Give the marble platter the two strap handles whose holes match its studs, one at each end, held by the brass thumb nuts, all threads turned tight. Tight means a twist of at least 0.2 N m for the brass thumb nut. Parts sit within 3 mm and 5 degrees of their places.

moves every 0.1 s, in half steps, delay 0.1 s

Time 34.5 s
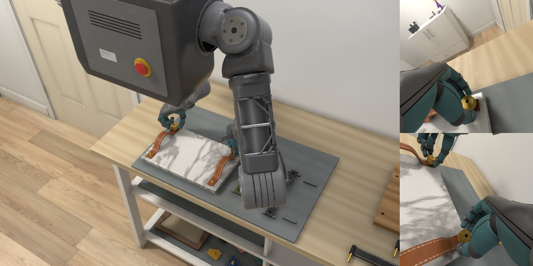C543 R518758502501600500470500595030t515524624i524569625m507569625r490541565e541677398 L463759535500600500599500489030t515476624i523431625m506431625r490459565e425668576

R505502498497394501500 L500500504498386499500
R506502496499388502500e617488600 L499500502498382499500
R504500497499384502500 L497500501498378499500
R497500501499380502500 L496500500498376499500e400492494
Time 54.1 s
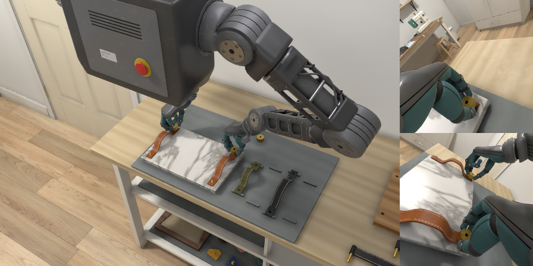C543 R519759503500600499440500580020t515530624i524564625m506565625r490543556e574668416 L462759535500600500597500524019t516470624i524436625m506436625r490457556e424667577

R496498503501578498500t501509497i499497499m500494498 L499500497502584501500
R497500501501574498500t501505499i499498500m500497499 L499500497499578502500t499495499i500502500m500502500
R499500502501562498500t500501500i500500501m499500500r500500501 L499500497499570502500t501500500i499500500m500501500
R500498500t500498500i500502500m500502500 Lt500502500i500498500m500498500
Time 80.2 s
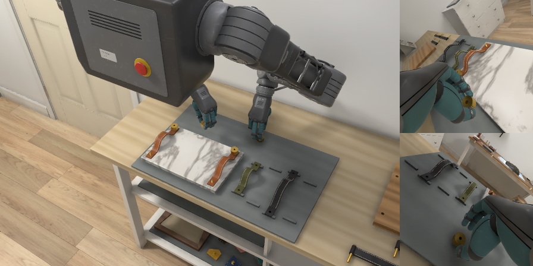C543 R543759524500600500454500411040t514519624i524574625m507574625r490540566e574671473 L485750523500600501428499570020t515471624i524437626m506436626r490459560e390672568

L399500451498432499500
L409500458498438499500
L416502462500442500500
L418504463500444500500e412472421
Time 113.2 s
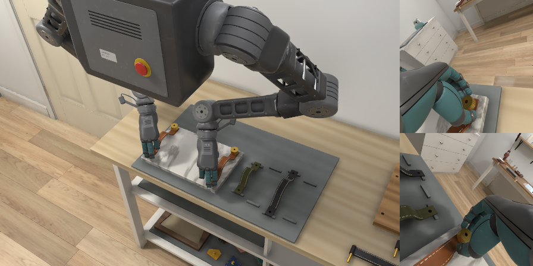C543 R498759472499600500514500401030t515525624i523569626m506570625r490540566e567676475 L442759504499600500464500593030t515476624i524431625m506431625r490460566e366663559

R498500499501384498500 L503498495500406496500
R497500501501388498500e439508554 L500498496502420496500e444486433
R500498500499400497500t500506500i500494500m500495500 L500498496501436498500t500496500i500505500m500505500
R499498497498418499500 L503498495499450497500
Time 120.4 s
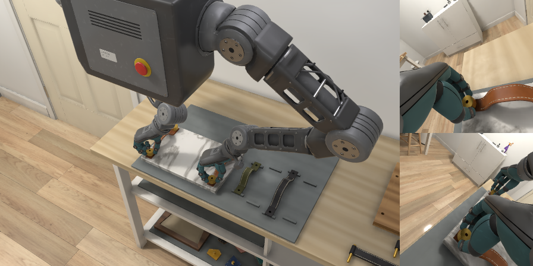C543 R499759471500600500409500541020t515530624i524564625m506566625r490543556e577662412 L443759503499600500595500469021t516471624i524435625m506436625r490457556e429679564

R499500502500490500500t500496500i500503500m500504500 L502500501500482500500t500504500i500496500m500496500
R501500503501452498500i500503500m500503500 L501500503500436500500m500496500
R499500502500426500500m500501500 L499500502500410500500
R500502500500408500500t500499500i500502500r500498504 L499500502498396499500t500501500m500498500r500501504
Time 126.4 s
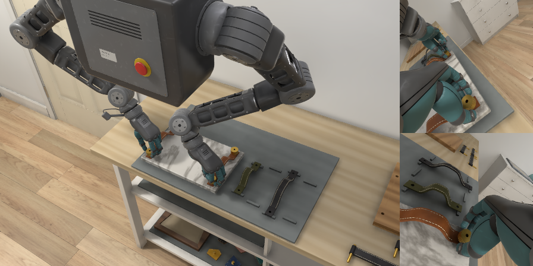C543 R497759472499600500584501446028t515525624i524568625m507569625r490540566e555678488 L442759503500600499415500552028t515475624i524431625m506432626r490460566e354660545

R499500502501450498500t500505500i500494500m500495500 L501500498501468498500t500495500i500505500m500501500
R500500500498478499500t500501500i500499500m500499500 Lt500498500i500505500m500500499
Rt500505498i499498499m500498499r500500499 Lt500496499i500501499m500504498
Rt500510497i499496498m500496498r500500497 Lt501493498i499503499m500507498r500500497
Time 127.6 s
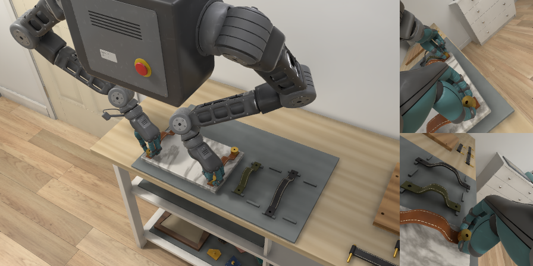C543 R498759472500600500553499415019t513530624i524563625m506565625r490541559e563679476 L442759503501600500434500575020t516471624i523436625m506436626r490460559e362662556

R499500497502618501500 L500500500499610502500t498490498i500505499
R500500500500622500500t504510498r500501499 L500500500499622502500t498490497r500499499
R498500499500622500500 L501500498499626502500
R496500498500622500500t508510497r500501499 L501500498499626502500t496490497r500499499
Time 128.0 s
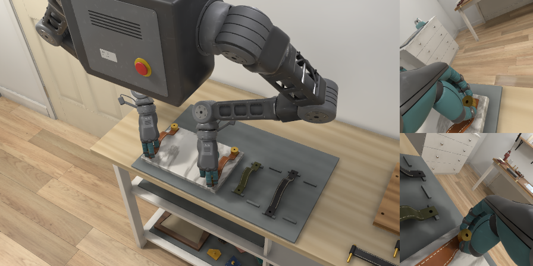C543 R498759472500600500471500404019t511530624i524563626m506565625r490542557e574676456 L442759503501600500507500600019t518470624i524437625m506436626r490458557e380670565

R504500497500624500500 L505500498502626501500t494491497r500499499
R504500497502624501500i498493498m500497499 L505500498502628501500
R502500496502624501500 L507498495500628500500t491491497i499502499m500506497
R503500495500622500500 L508500493501626503500e633520499
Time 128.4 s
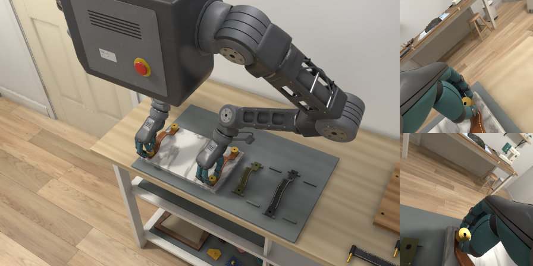C543 R498759472500600500408500461018t512530624i524565626m506563625r490543556e580668432 L442759504500600499582500557017t520469624i524439625m506435626r490457556e405677567

R499500497502614501500 L506500492502624501500e630512492
R500500496502602501500t505507499i499495499m500496499 L508500488500618500500t493496499i500501500m500504499
R499500493502578501500t502502500i500498499m500501500 L506498485498598499500t497501500i500499500m500502500
R499498497500552500500t499499500i500501500m500502500 L502498483497568501500t498505501i500497500m500499500
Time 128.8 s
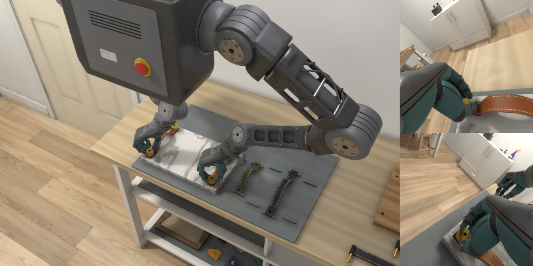C543 R499759471500600500407500536020t514530624i524565626m506564625r490543556e577662413 L443759505499600500597501476013t523466623i523440624m507436625r490457556e427678566

R500500500500514500500t499497500i500503500m500504500 L499500488500522500500t498505501i500496501m500497500
R498500499500480500500t500496500i500503500m500504500 L501500489500478500500t497505501i500496501m500496500
R499502502501450498500 L501500494499444497500t498503500
R499500502500432500500i500503500m500501500r500500501 L501500498499426497500
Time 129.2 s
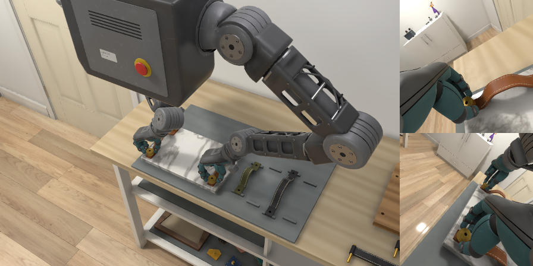C543 R499759471500600500408500539027t513526624i524568626m506569625r490543556e578663415 L443759503499600500595501469023t521472624i523435625m507432625r490457556e426678565

R499500502500420500500t501499500i499501500r500499505 L498500499499418497500i500500499
R500500500499416502500t502505501i499493500m500495500r500498510 L500502500498422499500t494497501i501504500m500505500r500502510
R498500499499428502500t502504501i500493500 L500502500498436499500t494498501i501499501
R500498500499448502500t501505500i500493499m500495500r500499505 L500500500500454500500t495500501i500497501m500506500
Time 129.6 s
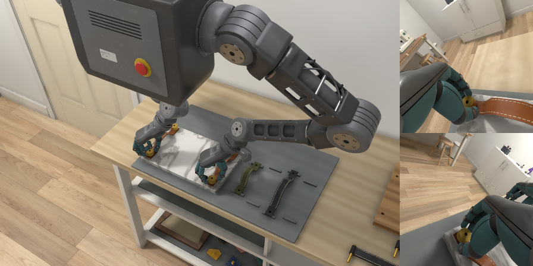C543 R499759472500600500401500485024t514528625i524566626m506567625r490541564e581666430 L442759504499600500597501523022t518472624i524435625m507434626r490459561e413678567

R501500498500472500500t500502500i500496499m500499500 L501500498500476500500t499498499i499501500m500501499
Rt500506498i499495498m500498499r500500499 Lt501492498i499504499m499503498r500500499
Rt501510497i499493498m500497498r500500497 Lt502487496i499507498m499504497r500500497
Rt501509497i499494498 Lm500506498
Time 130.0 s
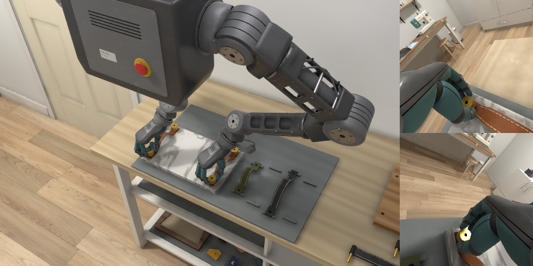C543 R499759472500600501405500468020t515529624i524564626m506565625r490540565e581668434 L442759504499600500592501538021t516471624i523436625m506435625r490459565e410677568

Rt501507498r500500497 Li500505499m500506498r500500497
Rr500500497 Lr500500497
Rr500500497 L501498498
Rr500500497 L502498496t502489497r500500497
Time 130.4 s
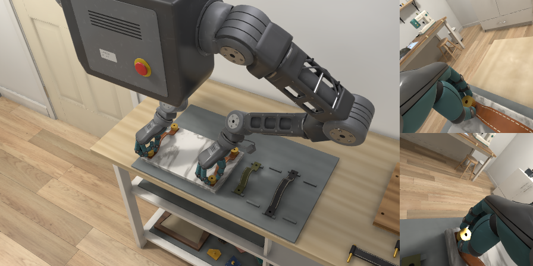C543 R499759472500600500405500468019t515530624i524564625m506565625r490540561e581668434 L442759504499600499593501538019t517470624i524436625m506435625r490459561e410677567

hold
Rr500501497 Lr500499497
hold
hold
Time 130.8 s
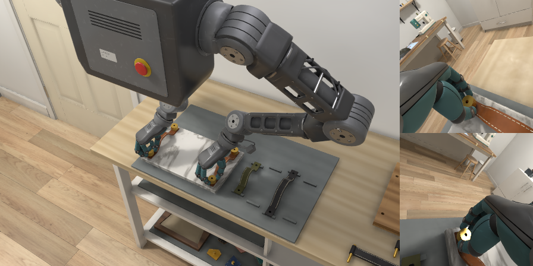C543 R498759472500600500405500468020t515530624i524564625m506564625r490541558e581668434 L443759503499600499593501538019t518470624i524436625m506436625r490459557e410678567

R500500500500506500500t501513496i498492498m500494498r500501499 L501500498500506500500t502482495i498509497m500508497r500499499
R500500500498518499500t501517495i498490497m500492497 L501500498500516500500t502476492i498512496m500511496
R501500498500532500500r499501499 L501500498500528500500
R500500500500546500500t503518494i498489497 L500500500500540500500t501476491i498513496m499512496
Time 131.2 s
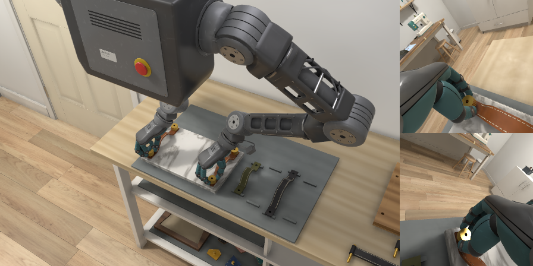C543 R499759472500600500403500476019t514530624i524564625m506564625r490542557e581667431 L443759503499600499595501531018t519469624i524436625m506437625r490458556e413678567

R500500500500554500500t504521493i498488496m500491496 L500500500500546500500r500499500
R500500500500554500500t507523492i498488496m499489496 L500500500500548500500t498476491m500510496
R500500500500552500500t509525491i498488496m499488495 L502500501500550500500
R501500503500550500500t511525491 L501500503502550501500t494478492i498514495m500508496
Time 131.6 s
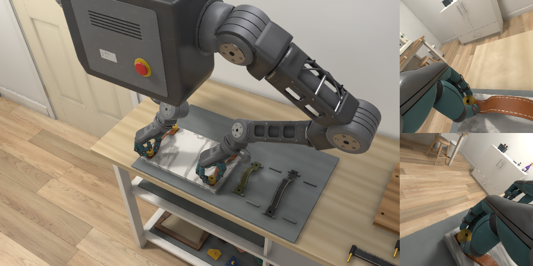C543 R499760471500600500401500512018t508531623i525562625m506565625r489543556e580664421 L442759503499600499600501499016t524469624i524436626m506439625r490457556e421679566

R500500500500546500500t512524491 L501500503503550499500
R500498500501544498500 L502500501501548498500t491480493m500506497
R499498502501538498500t513523492 L502500501500544500500t490481493i498513496
R501500503502528501500t512521493i497491497 L502500501500534500500t491482494
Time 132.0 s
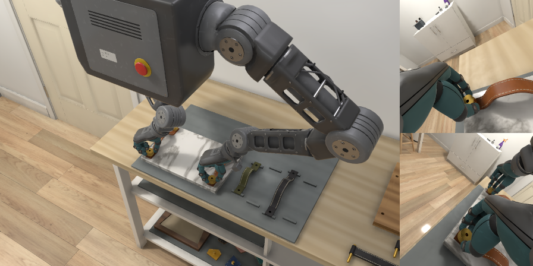C543 R499760471500600499410501543016t509532623i525561625m506565625r489543556e577662412 L442759503500600500594500466015t526467624i524436625m505439624r490457556e429679564

R501498503502518501500t506510498i498496499m500494498 L502500501500522500500t494492498i499506499m501503499
Rt500500499i500501500m499500500 L502498501t500501500i501500500m500501500
R500498504t500498500i500503500m500502500 Lt499503500i500498500m500498500
Rt501496500i501505500m500504500 Lt498505500i500496500m500496500
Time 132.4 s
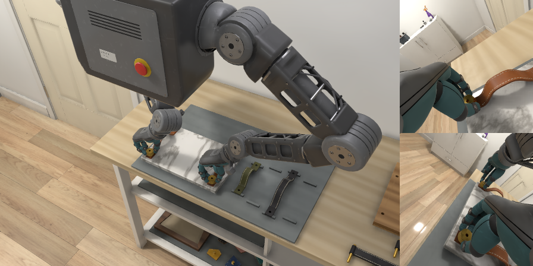C543 R499759471500600500414500552019t509529623i525562625m506566625r489543556e575662409 L442759503499600499589500454017t528468624i524434626m505438625r490457556e432678564

Rt503494500i500507500m500506500r500499503 Lt495507500i499495499m500493500r500501503
Rt504495501i499507500m500503500r500499505 Lt492506500m501492500r500501505
Rt504497501i498504500r501499505 Lt492504501i500499500r500501505
Rr501499505 Lt494502501m501498501r500501505
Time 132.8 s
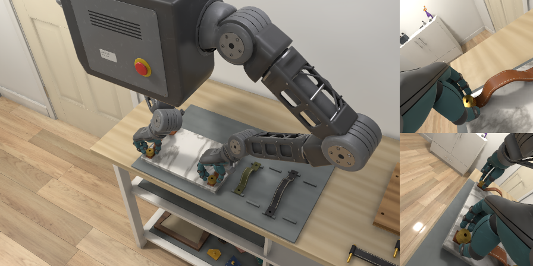C543 R499759471500600500415500552032t512523624i525570625m506571625r489542560e575662409 L443759503500600500589500454031t521475624i523429625m505430625r490458560e432678564

Rt502500500r500499505 Lr500502504
Rr500499504 Lt498500500r500502504
Lm500501500r500501502
Lt499500500
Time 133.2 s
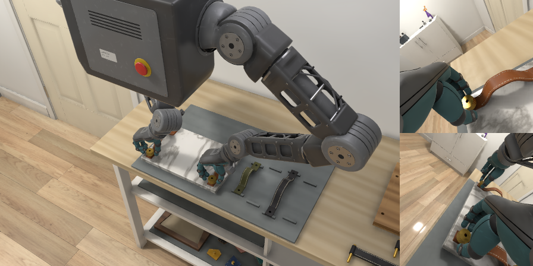C543 R499759471500600500415500552032t515523624i524571625m506571625r490540566e575662409 L443759503499600500589500454032t516477624i524430626m506429626r490460566e432678564

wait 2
R500492500 L499492502
R500480500t500493500i500506500m500507500 L500482500t499505500i500494500m500494500
R497462496t500491500i500509500m500509500 L497464496t499509500i500491500m500491500
R495446488 L495448488
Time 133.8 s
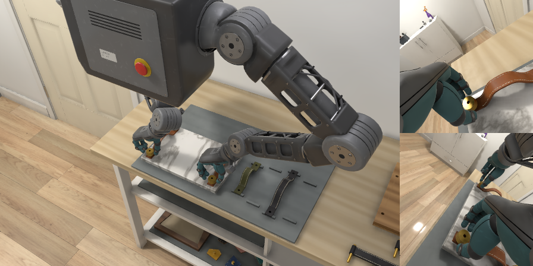C543 R499757471500600500415500552039t515520624i524574625m506574625r490540566e576660408 L443756503500600500589500454038t515479625i524426626m506426626r490460566e432678565

R485428472 L484430474
R477418461 L475422460
R471422456 L470426453
R475436460 L474438458
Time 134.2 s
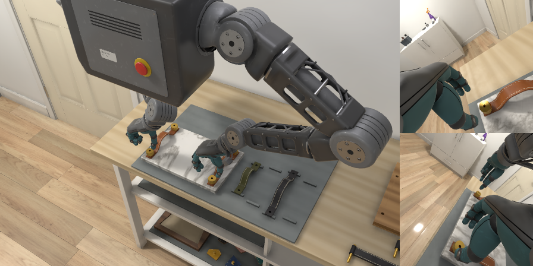C543 R495742465500600500415500552050t514515624i524579625m506579625r490540566e578651403 L439742497500600499589500454050t514486625i524421626m506421626r490460566e432678564

R485454477 L482456473
R494472490 L493472487
R498488499 L497488496
R498496499 L500496500
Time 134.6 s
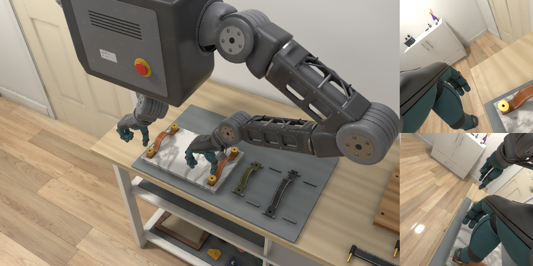C543 R492733461500600500415500552050t515514624i524579625m506579625r490540566e579647401 L436733493500600500589500454050t514486625i524421626m506421626r490460566e432680562

hold
hold
hold
hold
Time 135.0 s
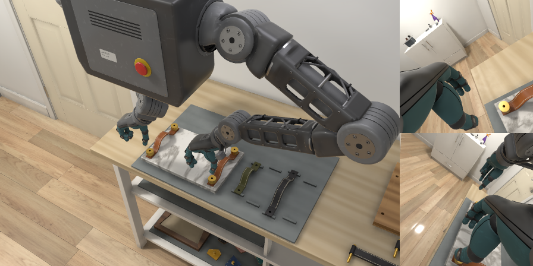C543 R492733461500600500414500552050t515514624i524579625m506579625r490540566e579647401 L436733493500600500589500454050t514486625i524421626m506421626r490460566e432680562

hold
hold
hold
hold
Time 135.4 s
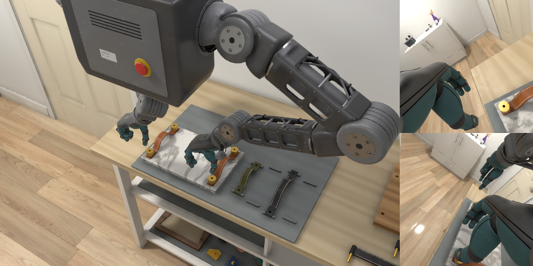C543 R492733461500600500414500552050t515514624i524579625m506579625r490540566e579647401 L436733493500600500589500454050t514486625i524421626m506421626r490460566e432680562

hold
hold
hold
hold
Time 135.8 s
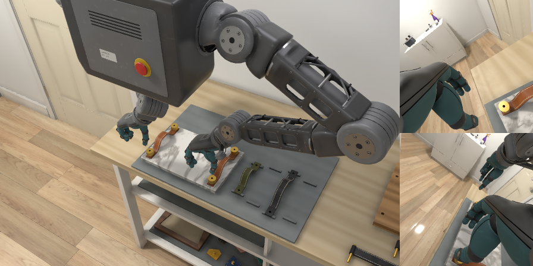C543 R492733461500600500414500552050t515514624i524579625m506579625r490540566e579647401 L436733493500600500589500454050t514486625i524421626m506421626r490460566e432680562

done
